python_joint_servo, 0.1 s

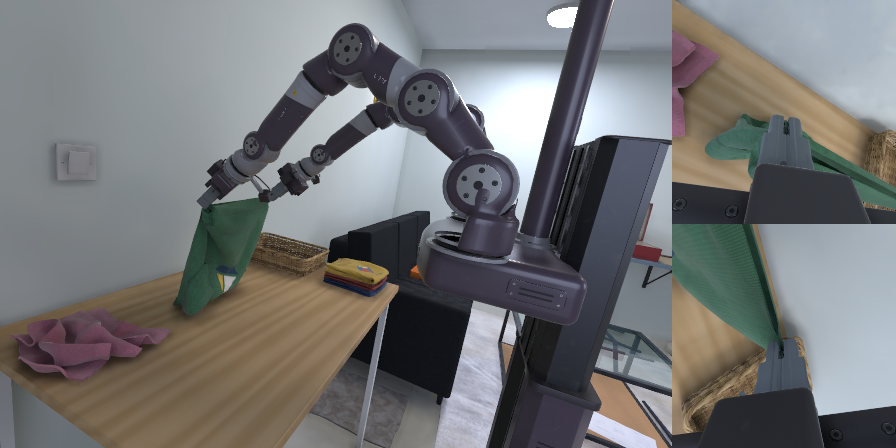R joints -4 26 42 64 -2 2 -81, 676 -141 313, 72 5 -70, 70 -6 71, 3. L joints -4 42 8 89 1 -7 25, 679 144 313, 73 -5 -68, 23 -92 32, 3. Torso joints 814. Base. Camera 69 759 463, 37 -91 -19, -91 -40 14
right.servo_j([-0.078, 0.458, 0.732, 1.116, -0.035, 0.032, -1.421])
right.gripper.move(0.003)
left.servo_j([-0.074, 0.741, 0.132, 1.561, 0.015, -0.123, 0.443])
left.gripper.move(0.003)
torso.move(0.814)
base.move(0.000, 0.000, 0.000)

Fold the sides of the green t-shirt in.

right.servo_j([-0.085, 0.441, 0.740, 1.257, 0.088, -0.053, -1.538])
left.servo_j([-0.078, 0.706, 0.210, 1.648, 0.009, -0.214, 0.454])
left.gripper.move(0.004)
torso.move(0.815)
